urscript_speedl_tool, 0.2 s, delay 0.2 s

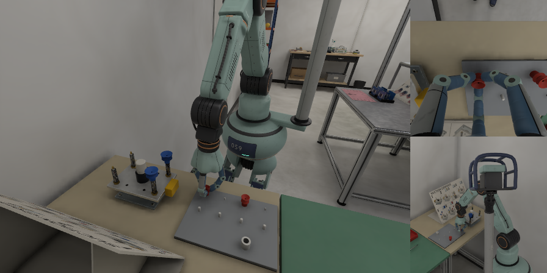R 14 433 458, -1 100 -1, 66 0 -75, 13, tips 0 -15 144, 12 7 143, -13 7 143. Base. Camera 469, 1 48 88, 100 -2 0

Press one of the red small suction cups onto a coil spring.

speedl(in_tool([-0.038, -0.033, -0.165, 0.00, 0.00, 0.00]), a=5)
rq_move(229)
set_thumb([0.000, 0.000, 0.000])
set_index([-0.003, -0.004, -0.005])
set_middle([0.005, -0.002, -0.002])
set_base([0.000, 0.000, 0.00])
